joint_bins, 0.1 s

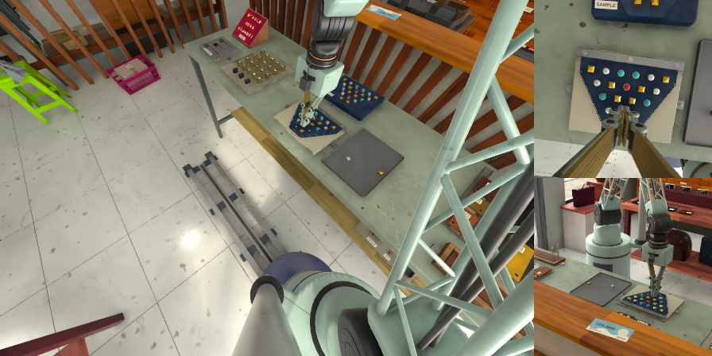R joints -35 31 115 0 34 55, 580 392 907, 0 0 -100, -34 -94 0, 0. Torso joints 48. Camera 32 242 1457, 39 24 -89, 52 -85 0

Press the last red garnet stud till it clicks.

128 124 128 128 131 128 23 128
